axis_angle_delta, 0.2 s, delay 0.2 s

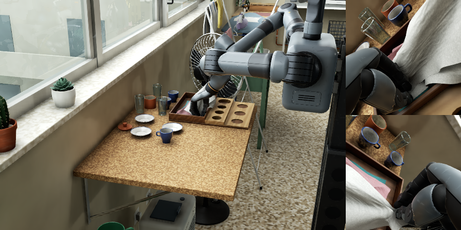R 506 -345 149, -12 -20 -97, 97 -25 -7, 0, tips 14 39 123, 24 49 125, 6 51 126, -13 48 121. L 503 -173 27, -4 3 -100, -100 4 4, 3, tips 17 -37 124, 24 -56 124, 6 -56 125, -13 -56 121. Base. Camera 91 1618 794, 27 -88 -39, -96 -29 0

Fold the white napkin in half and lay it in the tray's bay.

right position: 0.0 -0.2 -0.2; rotation: -0.70 0.57 -0.43 1.2; thumb: 0.7 3.4 -1.7; index: -0.2 -1.9 -1.0; middle: 0.0 -1.4 -0.8; ring: 0.0 0.0 0.0
left position: 0.0 0.0 -0.2; rotation: 0.55 0.83 0.06 0.2; gripper: 0.4; thumb: 0.0 0.0 -0.1; index: 0.0 -0.1 0.1; middle: 0.0 -0.1 0.0; ring: 0.0 -0.1 0.0
base: 0.0 0.0 0.0
